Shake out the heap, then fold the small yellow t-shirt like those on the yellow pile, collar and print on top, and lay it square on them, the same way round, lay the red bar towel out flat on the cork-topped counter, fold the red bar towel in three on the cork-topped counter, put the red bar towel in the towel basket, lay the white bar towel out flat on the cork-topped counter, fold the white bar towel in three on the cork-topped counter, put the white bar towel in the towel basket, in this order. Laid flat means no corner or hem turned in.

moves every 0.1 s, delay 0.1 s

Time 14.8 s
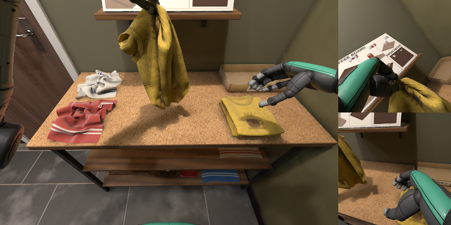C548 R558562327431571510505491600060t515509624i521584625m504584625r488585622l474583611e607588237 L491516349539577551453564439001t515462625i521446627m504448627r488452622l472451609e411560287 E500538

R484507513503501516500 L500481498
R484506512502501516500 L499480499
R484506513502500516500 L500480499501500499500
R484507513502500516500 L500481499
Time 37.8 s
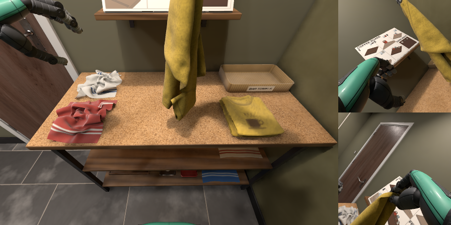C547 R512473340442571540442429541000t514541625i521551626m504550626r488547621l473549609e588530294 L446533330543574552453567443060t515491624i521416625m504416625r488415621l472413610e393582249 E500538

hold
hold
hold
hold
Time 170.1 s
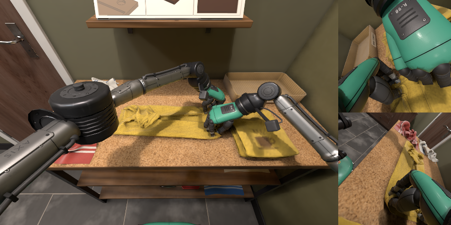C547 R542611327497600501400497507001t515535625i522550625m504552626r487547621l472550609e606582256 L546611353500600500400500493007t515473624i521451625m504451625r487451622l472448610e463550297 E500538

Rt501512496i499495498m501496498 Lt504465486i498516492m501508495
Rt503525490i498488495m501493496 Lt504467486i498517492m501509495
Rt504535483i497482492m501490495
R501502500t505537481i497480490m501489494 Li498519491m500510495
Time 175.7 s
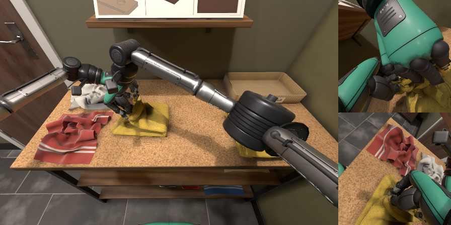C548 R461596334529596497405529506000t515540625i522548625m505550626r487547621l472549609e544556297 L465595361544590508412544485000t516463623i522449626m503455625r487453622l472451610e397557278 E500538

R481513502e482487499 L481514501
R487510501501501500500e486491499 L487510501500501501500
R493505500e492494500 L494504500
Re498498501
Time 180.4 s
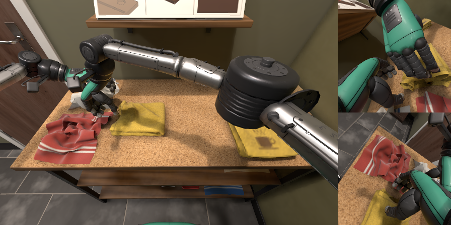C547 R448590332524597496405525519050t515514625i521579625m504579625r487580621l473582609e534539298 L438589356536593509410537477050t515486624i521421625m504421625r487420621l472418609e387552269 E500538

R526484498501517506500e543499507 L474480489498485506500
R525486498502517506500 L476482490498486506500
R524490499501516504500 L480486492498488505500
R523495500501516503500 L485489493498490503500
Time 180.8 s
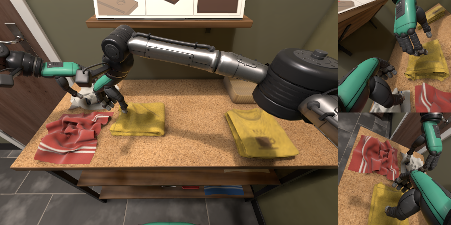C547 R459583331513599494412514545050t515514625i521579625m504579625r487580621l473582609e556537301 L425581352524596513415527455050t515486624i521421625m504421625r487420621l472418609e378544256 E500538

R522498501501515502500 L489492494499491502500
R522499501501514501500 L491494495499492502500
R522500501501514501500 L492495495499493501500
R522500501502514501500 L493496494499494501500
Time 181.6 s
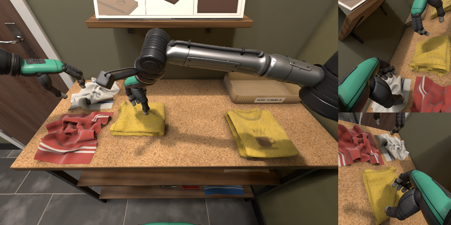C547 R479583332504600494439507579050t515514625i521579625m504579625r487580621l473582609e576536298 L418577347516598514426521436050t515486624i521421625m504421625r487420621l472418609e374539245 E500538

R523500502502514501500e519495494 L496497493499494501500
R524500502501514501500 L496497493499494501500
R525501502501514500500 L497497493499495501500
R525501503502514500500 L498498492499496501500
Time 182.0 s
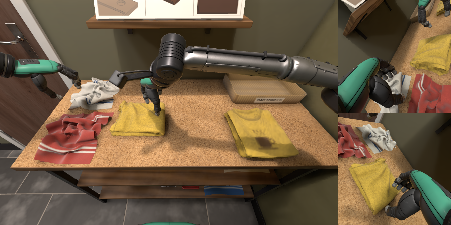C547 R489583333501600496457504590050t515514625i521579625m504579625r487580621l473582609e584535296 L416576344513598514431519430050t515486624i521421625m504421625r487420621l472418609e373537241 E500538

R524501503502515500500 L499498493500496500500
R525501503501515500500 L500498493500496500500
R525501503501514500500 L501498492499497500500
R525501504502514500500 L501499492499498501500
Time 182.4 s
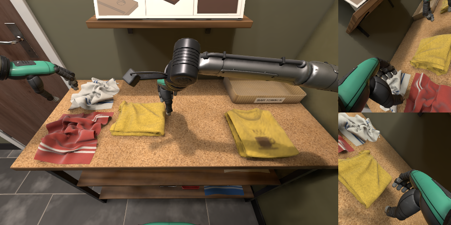C547 R500583335500600498478502598050t515514625i521579625m504579625r487580621l473582609e590536293 L416575341512598514435518426050t515486624i521421625m504421625r487420621l472418609e373536237 E500538

R521501503502512500500e509497495 L502499494
R515501502501508500500 L501499496500499500500
R507500501500504499500 L500500498
R502500500 L500500499
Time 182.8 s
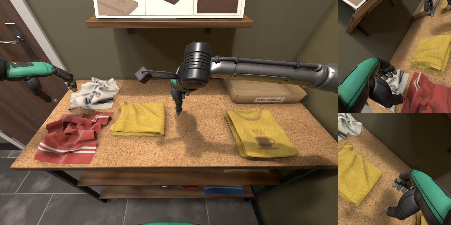C547 R507584336500600500491500600050t515514625i521579625m504579625r487580621l473582609e593535291 L416575339511598514437518425050t515486624i521421625m504421625r487420621l472418609e372535235 E500538

hold
R500500500500500500500
R499500500t500501500i500499500m500499500r500499500l500499500
R498500501500503500500
R497501502500507500500
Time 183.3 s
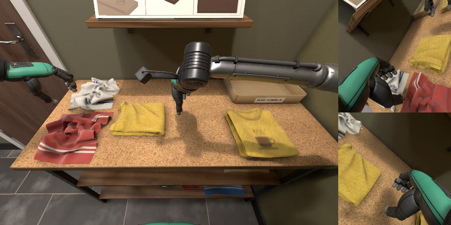C547 R507584336500600500491500600050t515514625i521579625m504579625r487580621l473582609e593535291 L416575338511598514437517425050t515486624i521421625m504421625r487420621l472418609e372535235 E500538

R496503504499511500500
R495504505499514500500
R494503504499515500500
R494503504500514500500
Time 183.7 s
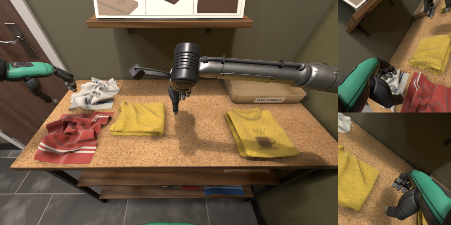C547 R505585338500600499510501600048t515515625i521578625m504578625r487579621l473581609e586536295 L417575338511598514437517425050t515486624i521421625m504421625r487420621l472418609e373535235 E500538

R494504504500514500500
R495504504499515500500
R495504504499515500500e482500506
R494505504500515500500e482500506
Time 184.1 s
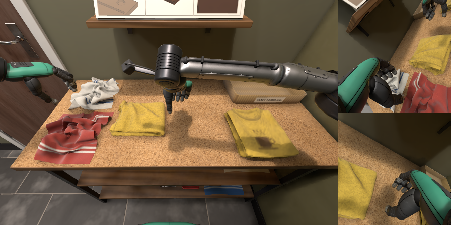C547 R502587340499600498532503595048t515515625i521578625m504578625r487579621l473581609e578537298 L417575339511598514437517425050t515486624i521421625m504421625r487420621l472418609e373535235 E500538

R494504504500514500500
R495505503499514500500
R495504503499515500500
R495505503499515500500
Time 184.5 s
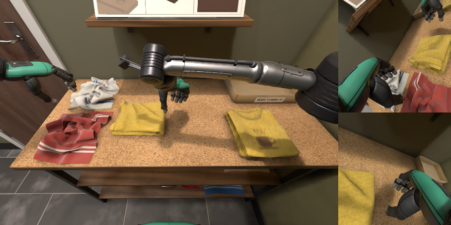C548 R500589341498600497552503585048t515515625i521578625m504578625r487579621l473581609e570539300 L417575338511598514437517425050t515486624i521421625m504421625r487420621l472418609e373535234 E500538

R495505503500514501500e482497503
R495505503500514501500e484491502
R496504503499515500500e483490502
R495505502499515500500e483491501
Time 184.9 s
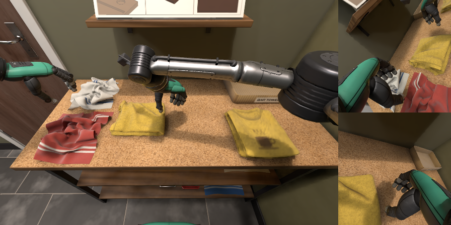C547 R498592343496600497569505572048t515515625i521578625m504578625r487579621l473581609e562537301 L417575339511598514437517425050t515486624i521421625m504421625r487420621l472418609e373535235 E500538

R495505503500515501500e482492501
R495504503500516501500e482493500
R495504502499518501500e481499500
R495505502499519501500e481509500
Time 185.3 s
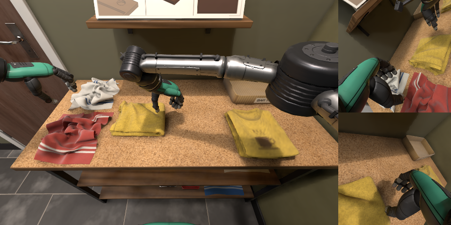C547 R495594344495600497585506553048t515515625i521578625m504578625r487579621l473581609e554535301 L417575339511598514437517425050t515486624i521421625m504421625r487420621l472418609e373535235 E500538

R495506502499519501500e482513499
R495506502500518501500
R494506501500517501500
R495506501500517501500
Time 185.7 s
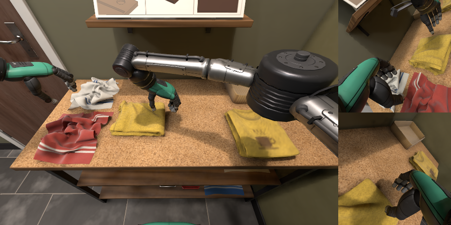C548 R493596345492600498596508527048t515515625i521578625m504578625r487579621l473581609e546539300 L417575338511598514437517425050t515486624i521421625m504421625r487420621l472418609e373535235 E500538

R496507501500515502500
R497507501500512501500
R498507501500508501500
R499507501500505501500
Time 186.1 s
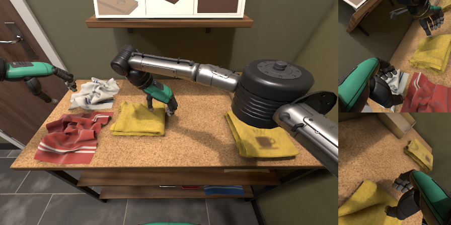C548 R491599346490600499599510508048t515515625i521578625m504578625r487579621l473581609e542542299 L417575338511598514437517425050t515486624i521421625m504421625r487420621l472418609e373535235 E500538

R500509500
R500510500
R500511500
R500512500
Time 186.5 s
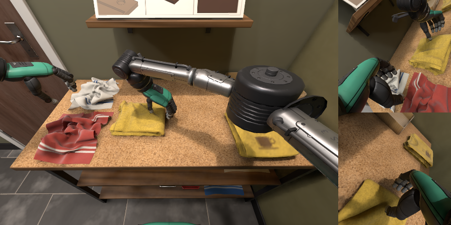C548 R491603346489599500599511503048t515515625i521578625m504578625r487579621l473581609e540544299 L417575338511598514437517425050t515486624i521421625m504421625r487420621l472418609e373535235 E500538

R500513499
R500513499
R500511500
R500508500
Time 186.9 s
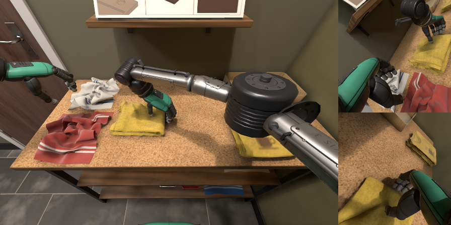C548 R491609346489599500599511503048t515515625i521578625m504578625r487579621l473581609e540547298 L417575338511598514437517425050t515486624i521421625m504421625r487420621l472418609e373535235 E500538

R500504500
hold
hold
R500501500t501503500i500497500m500497500r500497500l500498500
R500502500t501505500i500495500m500495500r500495500l500496500
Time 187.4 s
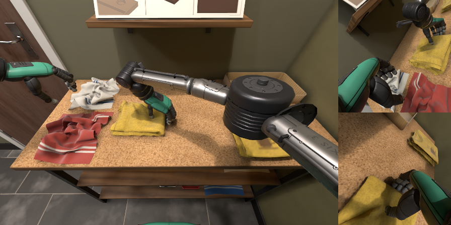C547 R491611346489599500599511504048t514515625i521578625m504578625r487579621l473581609e540548298 L417575338511598514437517425050t515486624i521421625m504421625r487420621l472418609e373535235 E500538

Ri500495500m500495500l500496500
R501502499t500505500i500495500m500495500r500496500l500496500
Rt500505500i500495500m500495500r500495500l500495500
R501502500t500505500i500495500m500495500
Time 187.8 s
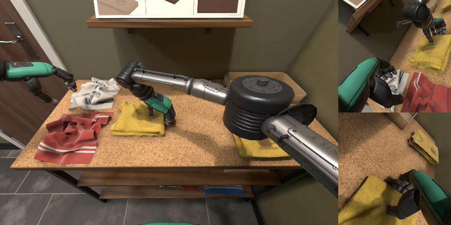C547 R491611346489599500599511504040t515517625i521573625m504573625r487574621l473577609e540548298 L417575338511598514437518425050t515486624i521421625m504421625r487420621l472418609e373535235 E500538

Rt500506500i500495500m500495500r500496500l500495500
Rt500507499i500495500m500495500r500496500l500495500
Rt501508499i500495500m500495500r500496500l500495500
R501502500t501502499i500495500m500495500r500496500l500495500
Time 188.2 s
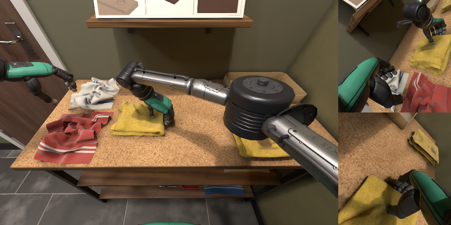C547 R491611346489599500599511504033t514518625i521566625m504566625r487568621l472570609e540548298 L417575338511598514437518425050t515486624i521421625m504421625r487420621l472418609e373535235 E500538

Ri500495500m500495500r500496500l500495500
Ri500495500m500495500r500496500l500495500
Ri500495500m500495500r500496500l500495500
Ri500495500m500495500r500496500l500495500
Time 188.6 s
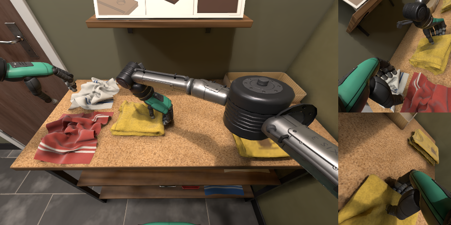C547 R491611346489599500599511504026t514519624i521560625m504560625r487563621l472564609e540548298 L417575338511598514437517425050t515486624i521421625m504421625r487420621l472418609e373535235 E500538

Ri500494500m500495500r500496500l500495500
Ri500494500m500495500r500496500l500494500
Ri500494500m500494500r500496500l500494500
Ri500493499m500494500r500495500l500494500
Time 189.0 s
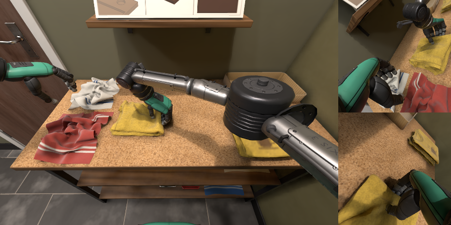C547 R491611346489599500599511504020t515519624i521554626m504554626r487558621l472558609e540548298 L417575338511598514437517425050t515486624i521421625m504421625r487420621l472418609e373535235 E500538

Ri500494498m500494499r500495500l500494500
Rt501512499i500495498m500497498r500492500
Rt502525495i499491496m501495497r500493500
Rt504537489i498487494m501492496
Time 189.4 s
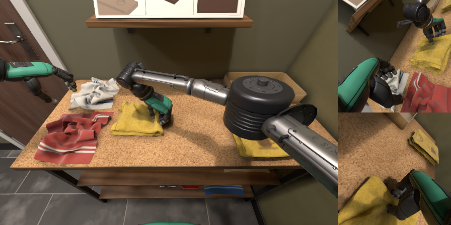C547 R491611346489599500599511504010t515521624i520544623m504548625r487550622l472550610e540548298 L417575338511598514437517425050t515486624i521421625m504421625r487420621l472418609e373535235 E500538

Rt504536487i498487493m501490496
Rt504535487m501490496
Rt504535486
Rt504535486
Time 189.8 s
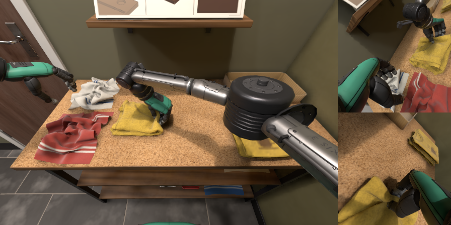C547 R491611346489599500599511504003t515528624i521545624m503546625r487547622l472549609e540548298 L417575338511598514437518425050t515486624i521421625m504421625r487420621l472418609e373535235 E500538

Rt504536486
hold
hold
R500500500
R499498500
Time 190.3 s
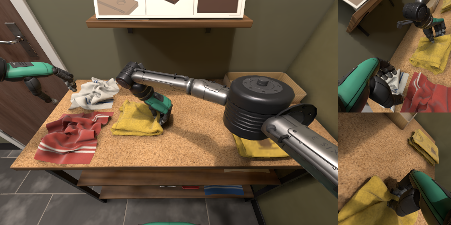C547 R491611346489599500599511504002t516529624i521546624m502547626r487547622l472549609e540548298 L417575338511598514437518425050t515486624i521421625m504421625r487420621l472418609e373535235 E500538

R499496500i497483491
R499495500
R499495500
R499495500
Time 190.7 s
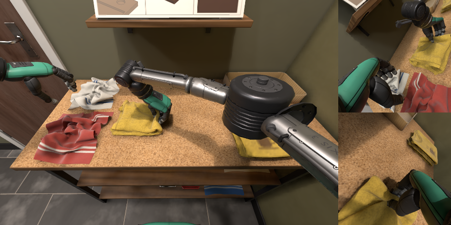C548 R490609346489599500599511504002t516530624i521546624m502547626r487547622l472549609e539547298 L417575338511598514437517425050t515486624i521421625m504421625r487420621l472418609e373535235 E500538

R498495499500500499500
R498494499500500498500
R500494499
R500494500
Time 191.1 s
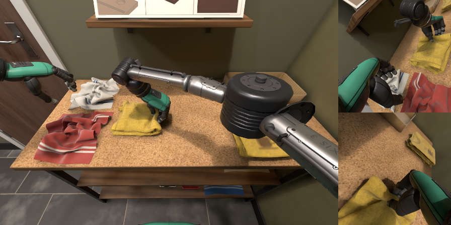C548 R490607346491600500600509504002t516530624i521546624m502547626r487547622l472549609e538546298 L417575338511598514437517425050t515486624i521421625m504421625r487420621l472418609e373535235 E500538

hold
hold
hold
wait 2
R498493498500499499500e498493500
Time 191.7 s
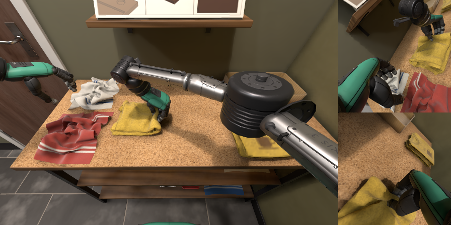C548 R490606346491600500600509504002t516530624i521546624m502547626r487547622l472549609e538546298 L417575338511598514437517425050t515486624i521421625m504421625r487420621l472418609e373535235 E500538

R496486497
R493479497500497498500
R491475495500496498500
R490473494500495498500t503535485e494484500
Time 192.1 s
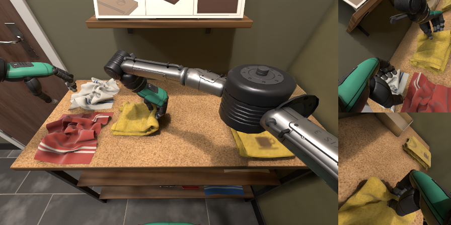C547 R487599345493600500600507507002t516530624i521547624m502547626r487547622l472549609e536543298 L417575339511598514437517425050t515486624i521421625m504421625r487420621l472418609e373535235 E500538

R490474494500495498500e492478499
R488474492500495498500e490476497
R487473491501495498500e489475496
R487474489500494498500e491476495
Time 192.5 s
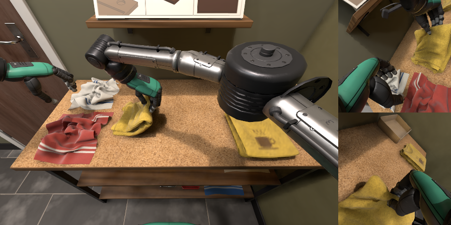C547 R482587341497600500599503515002t516530624i521547625m502547626r487547622l472549609e532531297 L417575339511598514437517425050t515486624i521421625m504421625r487420621l472418609e373535235 E500538

R488474489500493498500e492477495
R491474490500493498500e495478495
R494475490500493499500e499478496
R498475492500492500500e506480498
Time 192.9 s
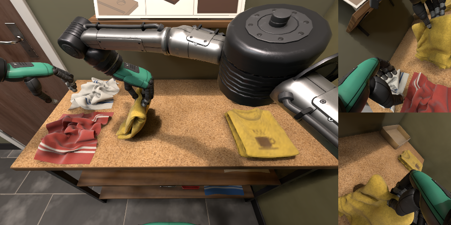C547 R478576336500600500597500526002t516530624i521547625m502547626r487547622l472549609e530521295 L417575339511598513437517425050t515486624i521421625m504421625r487420621l472418609e373535235 E500538

R502475493500492500500e510481499
R504475492500491500500e513480499
R504475492500490500500
R505475491500488500500
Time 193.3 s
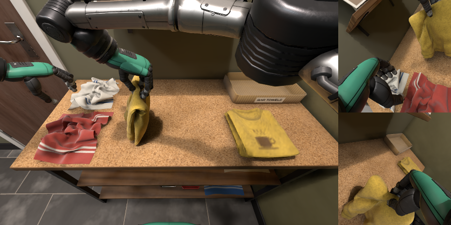C548 R479566334500600500593500537001t517531624i521547625m502547626r487547622l472549609e534515294 L417575338511598514437517425050t515486624i521421625m504421625r487420621l472418609e373535235 E500538

R506476490500488500500
R506480492500491500500
R504487495499493500500
R502493498
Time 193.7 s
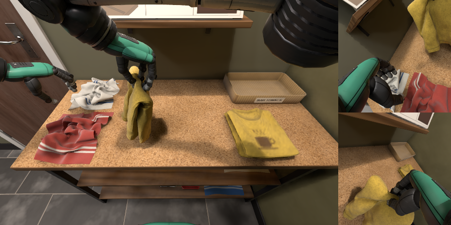C547 R481557330500600500585500552001t517531624i521547625m502547626r487547622l472549609e541508294 L416575339511598514437517425050t515486624i521421625m504421625r487420621l472418609e372535235 E500538

R501497499500499500500
hold
R500500500
R500500500
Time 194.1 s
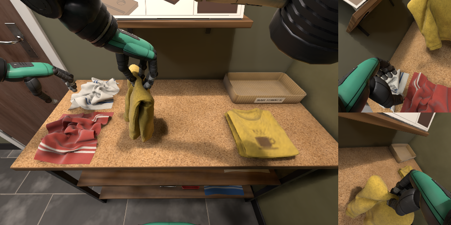C547 R482556330500600500585500553001t517531624i521547625m502547626r487547622l472549609e542507294 L417575339511598514437517425050t515486624i521421625m504421625r487420621l472418609e373535235 E500538

hold
hold
hold
hold
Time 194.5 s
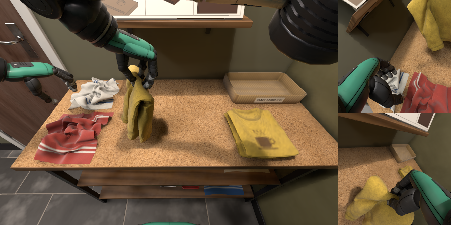C547 R482556330500600500585500553001t517531624i521547625m502547626r487547622l472549609e542507294 L417575339511598514437517425050t515486624i521421625m504421625r487420621l472418609e373535235 E500538

hold
hold
hold
hold
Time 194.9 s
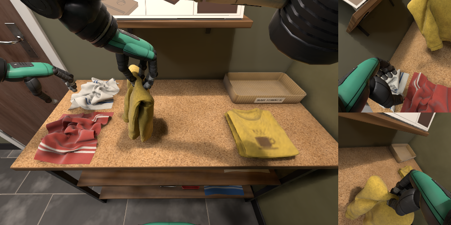C547 R482556330500600500585500553001t517531624i521547625m502547626r487547622l472549609e542507294 L417575339511598514437517425050t515486624i521421625m504421625r487420621l472418609e373535235 E500538

hold
hold
B494500500
B480500500
